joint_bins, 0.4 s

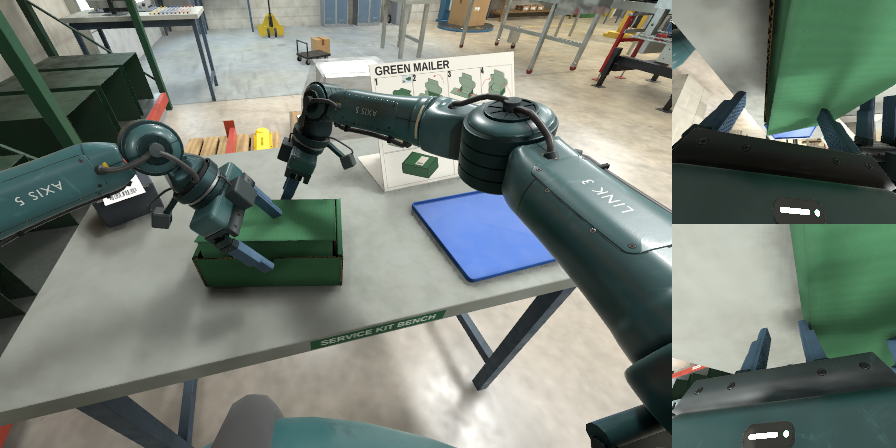R joints 92 11 -101 44 -63 66 -48, 642 -44 874, 11 40 -91, -97 25 0, 40. L joints 83 31 -82 94 -79 66 -47, 479 2 907, 0 -55 -84, 96 -23 15, 100. Torso joints 312. Base. Camera 110 -20 1247, 73 -18 -66, -24 -97 0

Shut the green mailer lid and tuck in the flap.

128 128 128 128 128 128 128 92 120 128 124 127 122 121 125 231 128 128 128 128
